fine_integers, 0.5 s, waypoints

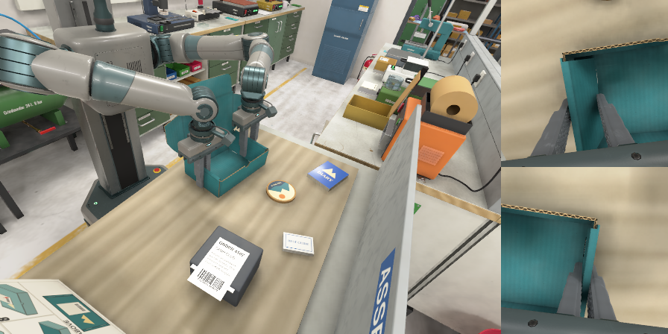R 670 -106 26, 1 0 -100, -2 -100 0, 9. L 673 109 43, 0 7 -100, -1 -100 -7, 40. Base. Camera 1092 -506 584, -42 65 -64, 78 62 12
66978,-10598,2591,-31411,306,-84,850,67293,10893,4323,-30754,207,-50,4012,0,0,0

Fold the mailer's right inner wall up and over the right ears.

66932,-10603,1029,-31490,279,121,641,67420,12017,4723,-29968,159,-56,1932,-3,-5,-4
